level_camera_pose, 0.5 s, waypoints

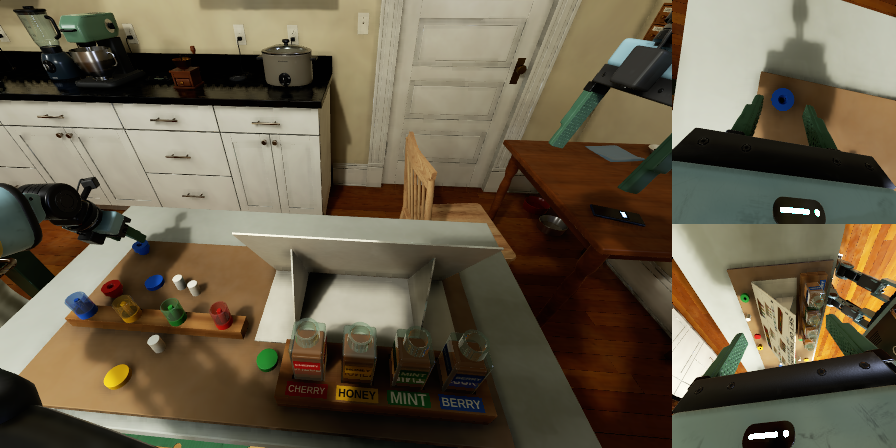R 328 166 331, -25 97 -3, 8 -1 -100, 110. L -533 493 537, 4 87 48, 100 0 -10, 56. Base. Head 15 40. Camera 581, 0 64 77, 100 0 0
R582542333475597497508499400110 L367623384504587548600500490056 B500500500 E500500

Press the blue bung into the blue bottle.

L366625386504587549600500491056 E499500
